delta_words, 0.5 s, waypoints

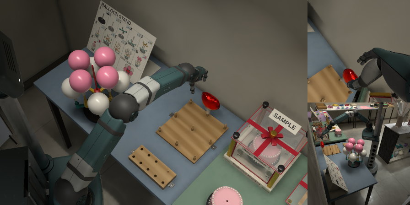R 208 1330 1045, 13 99 -4, 54 -4 84, 70, tips 15 5 125, 21 89 126, 4 90 125. Base. Camera 1597, 1 82 58, 100 -1 0

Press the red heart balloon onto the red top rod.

R right 72 down 74 tipaway 2 cw 11 tipleft 6 open 1t500500500i500500500m500500500 B500500500
